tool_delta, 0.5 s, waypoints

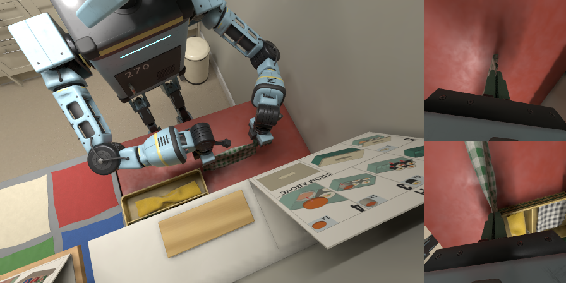R 5 840 210, 6 99 -13, 36 -14 -92, 3. L 223 841 290, 5 99 -15, 34 -16 -93, 3. Base. Camera 964, 4 94 33, 100 -4 0

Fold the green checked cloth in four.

R500448526487500500497 L500448525487499500497 B500500500
